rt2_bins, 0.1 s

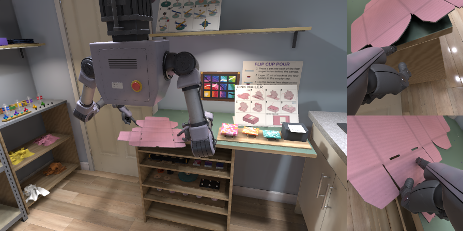R 296 -166 814, -13 -12 -98, 72 67 -18, 7, tips 32 76 90, 31 151 87, 5 44 75, -11 40 66, -27 37 61. L 428 346 841, -12 28 -95, -37 88 31, 1, tips 33 -78 95, 31 -145 95, 5 -44 74, -11 -40 66, -27 -37 60. Base. Camera -843 -442 1448, 89 28 -36, 29 -96 -4

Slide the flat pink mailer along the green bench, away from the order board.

0 127 127 128 128 128 128 255 128 128 128 128 128 128 128 128 128 128 128 128 128 128 128 132 126 127 128 128 126 251 128 128 128 128 128 128 128 128 128 128 128 128 128 128 128 128 128 128
